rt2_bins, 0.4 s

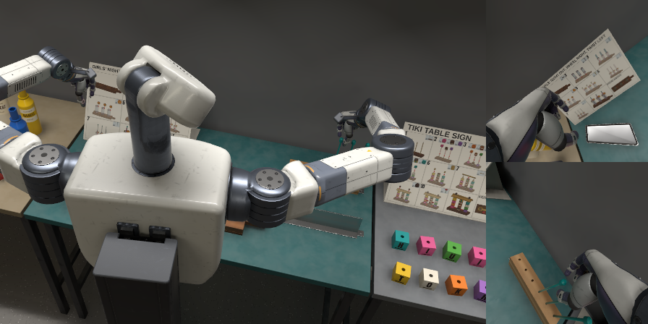R 649 -493 236, 0 0 -100, 96 29 0, 17, tips 15 24 124, 15 70 125, 6 43 74, -10 40 66, -21 39 59. L 622 361 313, 0 0 -100, -99 17 0, 27, tips 15 -18 124, 15 -76 126, 7 -44 74, -10 -40 66, -21 -39 59. Base. Camera -561 -174 1281, 71 1 -71, 8 -99 7

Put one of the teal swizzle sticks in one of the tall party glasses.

0 129 128 127 128 128 128 227 128 132 128 128 124 128 128 128 128 128 128 128 128 128 128 128 128 128 128 128 128 184 128 128 128 128 128 128 128 128 128 128 128 128 128 128 128 128 128 128
